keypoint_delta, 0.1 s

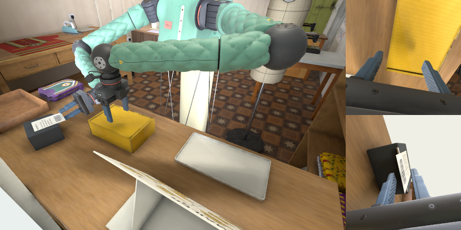R -479 459 638, -61 14 -78, -9 -99 -11, 29. L -207 390 551, 0 100 0, 49 0 87, 75. Base. Camera 1390, 0 59 81, 100 0 0

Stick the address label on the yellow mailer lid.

R495500495501501499500501499 L500500500 B500500500
